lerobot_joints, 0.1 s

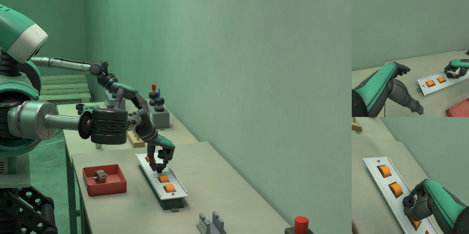R joints 98 38 -106 108 57 -52 58, 502 -25 74, -1 0 -100, 89 45 -1, 15, tips 15 26 124, 15 69 125, 6 45 63, -11 43 56, -22 42 51. L joints 35 95 -35 120 113 -34 27, 457 255 192, 0 -64 -77, -100 2 -2, 96, tips 15 12 123, 21 -105 124, 4 -106 126, -13 -107 122, -27 -101 104. Torso joints 284. Base. Camera 89 -1733 796, 25 92 -30, 96 -26 1
{"right_j1.pos": 97.6, "right_j2.pos": 37.7, "right_j3.pos": -105.6, "right_j4.pos": 108.2, "right_j5.pos": 56.6, "right_j6.pos": -52.0, "right_j7.pos": 57.8, "right_grip.pos": 16, "right_thumb_x.pos": 15.2, "right_thumb_y.pos": 26.3, "right_thumb_z.pos": 124.0, "right_index_x.pos": 14.8, "right_index_y.pos": 68.7, "right_index_z.pos": 124.9, "right_middle_x.pos": 6.4, "right_middle_y.pos": 45.0, "right_middle_z.pos": 62.7, "right_ring_x.pos": -10.5, "right_ring_y.pos": 43.0, "right_ring_z.pos": 55.8, "right_little_x.pos": -22.2, "right_little_y.pos": 42.0, "right_little_z.pos": 51.1, "left_j1.pos": 34.7, "left_j2.pos": 95.5, "left_j3.pos": -34.6, "left_j4.pos": 119.8, "left_j5.pos": 112.7, "left_j6.pos": -33.5, "left_j7.pos": 26.9, "left_grip.pos": 100, "left_thumb_x.pos": 15.0, "left_thumb_y.pos": 12.3, "left_thumb_z.pos": 123.0, "left_index_x.pos": 21.0, "left_index_y.pos": -105.0, "left_index_z.pos": 124.5, "left_middle_x.pos": 3.8, "left_middle_y.pos": -105.8, "left_middle_z.pos": 125.8, "left_ring_x.pos": -12.8, "left_ring_y.pos": -107.1, "left_ring_z.pos": 121.8, "left_little_x.pos": -27.3, "left_little_y.pos": -101.0, "left_little_z.pos": 104.0, "t1.pos": 284.2, "forward.pos": 0.0, "left.pos": 0.0, "turn_left.pos": 0.0}

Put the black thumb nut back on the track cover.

{"right_j1.pos": 95.7, "right_j2.pos": 30.9, "right_j3.pos": -103.9, "right_j4.pos": 107.4, "right_j5.pos": 49.2, "right_j6.pos": -71.5, "right_j7.pos": 86.8, "right_grip.pos": 0, "right_thumb_x.pos": 16.6, "right_thumb_y.pos": 45.7, "right_thumb_z.pos": 118.6, "right_index_x.pos": 18.5, "right_index_y.pos": 48.0, "right_index_z.pos": 118.7, "right_middle_x.pos": 6.5, "right_middle_y.pos": 44.2, "right_middle_z.pos": 63.3, "right_ring_x.pos": -10.7, "right_ring_y.pos": 43.3, "right_ring_z.pos": 55.5, "right_little_x.pos": -21.5, "right_little_y.pos": 41.1, "right_little_z.pos": 50.8, "left_j1.pos": 34.5, "left_j2.pos": 95.0, "left_j3.pos": -34.7, "left_j4.pos": 119.6, "left_j5.pos": 112.3, "left_j6.pos": -33.5, "left_j7.pos": 27.0, "left_grip.pos": 100, "left_thumb_x.pos": 15.2, "left_thumb_y.pos": 12.3, "left_thumb_z.pos": 123.0, "left_index_x.pos": 20.9, "left_index_y.pos": -105.2, "left_index_z.pos": 124.4, "left_middle_x.pos": 3.8, "left_middle_y.pos": -106.0, "left_middle_z.pos": 125.7, "left_ring_x.pos": -12.7, "left_ring_y.pos": -107.3, "left_ring_z.pos": 121.8, "left_little_x.pos": -27.8, "left_little_y.pos": -104.2, "left_little_z.pos": 102.7, "t1.pos": 286.1, "forward.pos": 0.0, "left.pos": -0.1, "turn_left.pos": 0.0}
